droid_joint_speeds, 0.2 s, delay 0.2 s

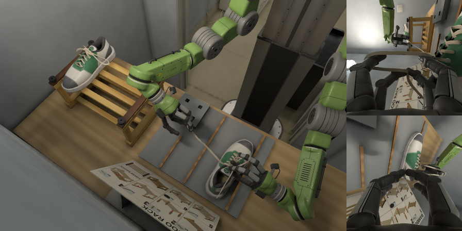R joints 19 -3 74 34 107 -149 -49, 524 -172 191, 0 71 -71, -29 68 68, 0, tips 18 -5 144, 18 10 145, -18 31 146, -18 -37 147. L joints 12 22 17 34 143 -133 -60, 547 50 172, -2 -99 15, 5 -15 -99, 68, tips 19 37 146, 18 -47 147, -18 1 139, -18 11 144. Torso joints 755. Base. Camera 880 50 1024, -39 -30 -87, -55 84 -4

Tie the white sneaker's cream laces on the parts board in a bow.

[0.00, -0.10, 0.40, -0.38, 0.03, 0.08, 0.93, 1.00, 0.000, 0.000, 0.000, 0.000, 0.000, 0.000, 0.000, 0.000, 0.000, 0.000, 0.000, 0.000, -0.01, 0.11, -0.07, -0.09, -0.02, 0.01, -0.05, 0.45, 0.000, 0.000, 0.000, 0.000, 0.000, 0.000, 0.000, 0.000, 0.000, 0.000, 0.000, 0.000, 0.000, 0.000, 0.000, 0.00]
